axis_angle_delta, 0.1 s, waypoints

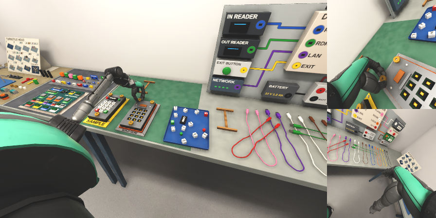R 288 -398 363, -1 1 -100, 94 -34 -1, 96, tips 15 -12 123, 21 106 124, 4 106 125, -13 107 122, -28 104 102. L 552 522 51, -1 0 -100, -99 13 1, 14, tips 14 -32 124, 24 -59 125, 7 -62 125, -10 -43 57, -22 -41 52. Base. Camera 96 47 505, 64 43 -64, 54 -84 -3

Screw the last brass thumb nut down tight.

right position: 0.1 0.0 0.0; rotation: -0.60 0.67 0.43 0.5
left position: 0.1 0.3 0.0; rotation: -0.01 -0.03 -1.00 22.0; gripper: 0.0; thumb: 0.2 -2.6 -1.0; index: -0.2 1.3 -0.5; middle: -0.1 1.5 -0.7; ring: 0.0 0.0 -0.1; little: 0.0 -0.1 -0.1
base: 0.0 0.0 0.0
